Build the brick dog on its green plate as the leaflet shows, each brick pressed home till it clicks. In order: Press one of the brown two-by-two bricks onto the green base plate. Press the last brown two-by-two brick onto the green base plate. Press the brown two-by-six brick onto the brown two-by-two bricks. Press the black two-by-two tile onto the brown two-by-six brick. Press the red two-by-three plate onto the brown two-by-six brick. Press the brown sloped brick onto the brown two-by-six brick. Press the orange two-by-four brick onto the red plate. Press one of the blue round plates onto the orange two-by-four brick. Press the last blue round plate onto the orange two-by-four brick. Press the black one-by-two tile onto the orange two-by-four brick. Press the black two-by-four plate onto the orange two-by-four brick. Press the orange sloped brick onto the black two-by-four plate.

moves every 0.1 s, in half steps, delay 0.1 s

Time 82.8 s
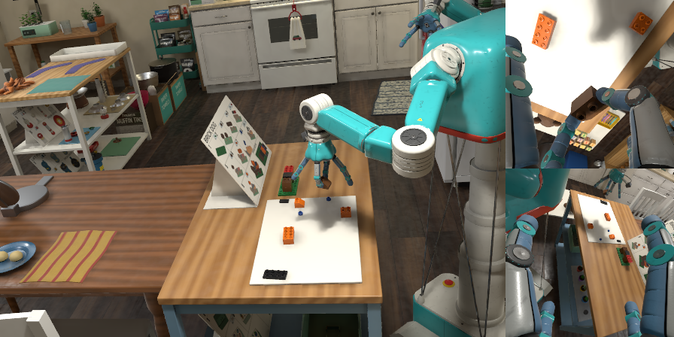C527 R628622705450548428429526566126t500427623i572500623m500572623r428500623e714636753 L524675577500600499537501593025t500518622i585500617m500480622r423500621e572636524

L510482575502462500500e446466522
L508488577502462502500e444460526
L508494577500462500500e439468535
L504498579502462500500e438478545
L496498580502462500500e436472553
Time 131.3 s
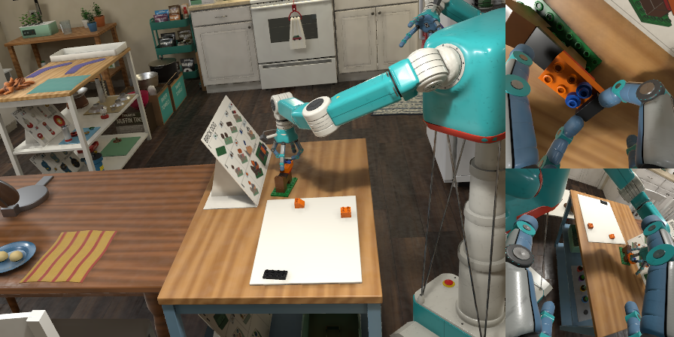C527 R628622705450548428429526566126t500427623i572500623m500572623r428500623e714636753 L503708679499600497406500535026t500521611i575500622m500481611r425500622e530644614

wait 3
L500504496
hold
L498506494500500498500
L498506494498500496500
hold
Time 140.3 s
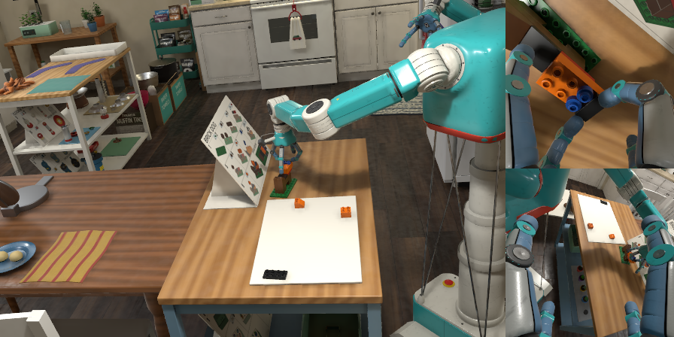C527 R628622705450548428429526566126t500427623i572500623m500572623r428500623e714636753 L502709677504600503407503536026t500521611i575500622m500481611r425500622e530645610

L500504496500500500500
L500504496502500506500
L500504496501498508500
hold
L498504496500500500500
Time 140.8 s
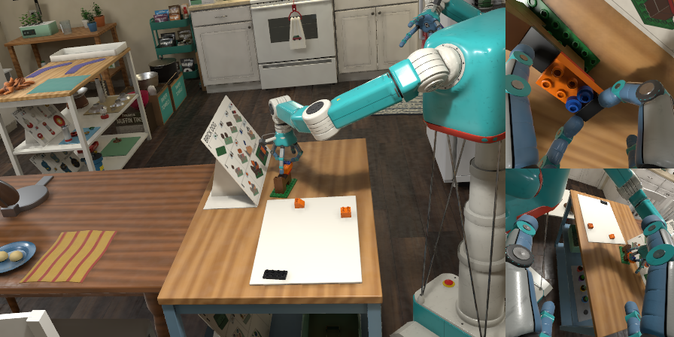C527 R629622705450548428429526566126t500427623i572500623m500572623r428500623e714636753 L502709677501600504406499535026t500521611i575500622m500481611r425500622e530645609

L498504496498500498500
L498504496498500496500
L500504496
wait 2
L500498498500500500500t500494497m500510495
L500498496t500500499m500501500
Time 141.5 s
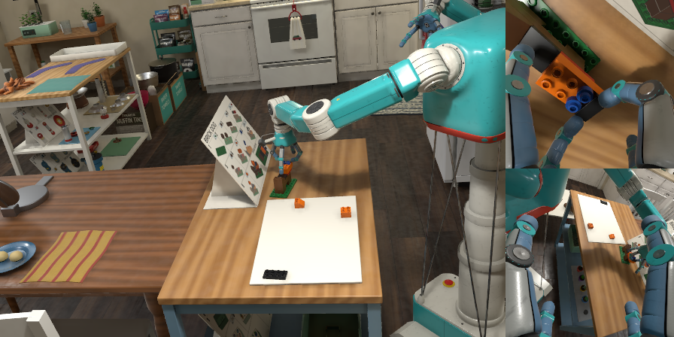C527 R629622705450548428429526566126t500427623i572500623m500572623r428500623e714636753 L502709677503600504407501536026t500521611i575500622m500481611r425500622e530645610

Lt500502500m500499500
Lt500503500m500497500
Lt500504500m500495500
L500492498t500508500i506500497m500490500r494500497
L502464498t500509501i513500493m500489501r488500493
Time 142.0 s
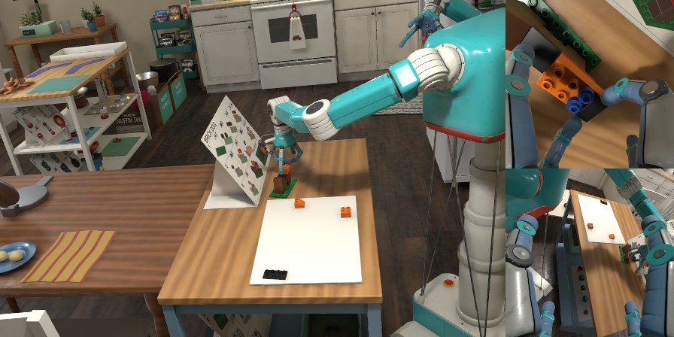C527 R628622705450548428429526566126t500427623i572500623m500572623r428500623e714636753 L502709676503600503407501536036t500526611i576500621m500477611r424500622e530645609

L502438500t500506501i514500492r485500491
L502452500i512500492r487500491
Li509500493r490500492
L500498498i507500494r493500495
L500498498
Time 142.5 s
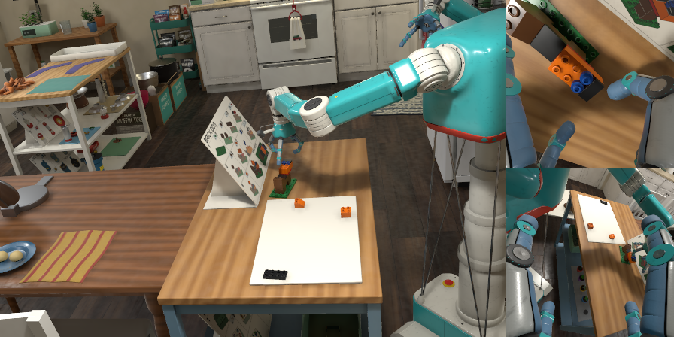C527 R628622705450548428429526566126t500427623i572500623m500572623r428500623e714636753 L502701676503600504407501536050t500532612i592500612m500469612r407500611e528641608

hold
Lt500505504m500495504
Lt500515510m500482511
Lt500530512m500472512
Lt500533507i501500500m500468507
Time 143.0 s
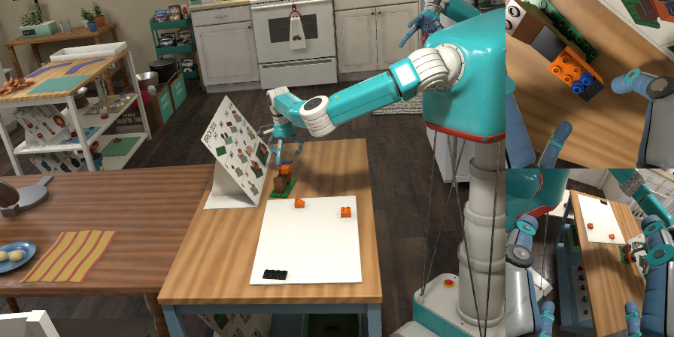C527 R628622705450548428429526566126t500427623i572500623m500572623r428500623e714636753 L502701676503600504407501536070t500541619i596500609m500458620r404500609e528641608

Lm500477501
Lt500514498m500486498
hold
Lt500503499
Lm500498500
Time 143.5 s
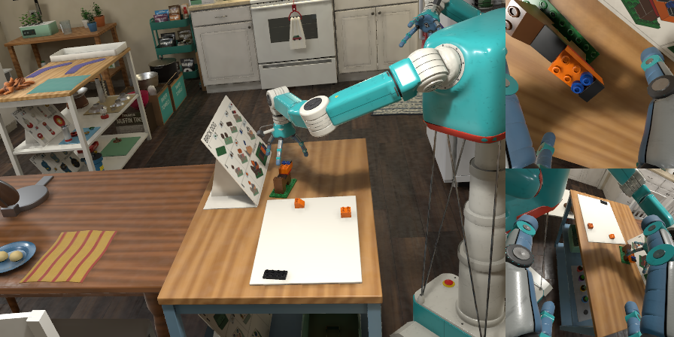C527 R628622705450548428429526566126t500427623i572500623m500572623r428500623e714636753 L502701676503600503407501536126t500572623i596500608m500429623r404500609e528641608

L498496494t500495500m500504500
L488494471t500487500m500513500
L476490442m500512500
L468492417t500490500m500511500
L463494403t500493500m500511500
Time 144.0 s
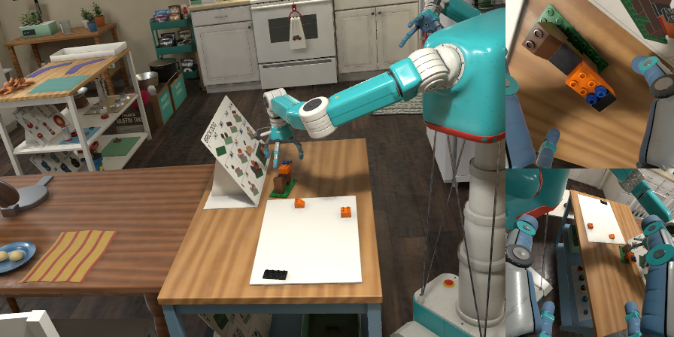C527 R628622705450548428429526566126t500427623i572500623m500572623r428500623e714636753 L499700668503600504407501536108t500561623i596500608m500440623r404500609e527640602

L460496399t500495500m500511500
L460496401t500495500m500511500
L462498401500498500500t500494500m500504500
L462498397498496500500t500493500m500504500
L466496395t500492500m500503500
